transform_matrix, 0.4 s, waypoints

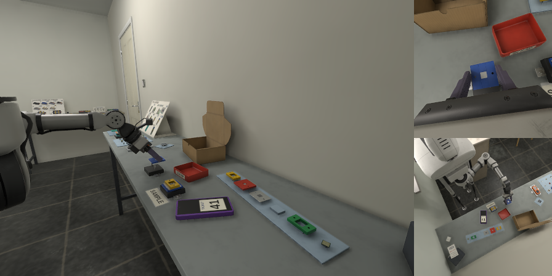R 671 312 67, 63 -12 -77, -18 -98 0, 55. Camera 318 -381 328, 66 71 -24, 73 -69 -2
matrix: 0.759 -0.178 0.627 0.671 -0.135 -0.984 -0.116 0.312 0.637 0.004 -0.771 0.067; gripper: 0.055

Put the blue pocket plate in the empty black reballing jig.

matrix: 0.757 -0.171 0.630 0.657 -0.133 -0.985 -0.107 0.320 0.639 -0.003 -0.769 0.051; gripper: 0.053
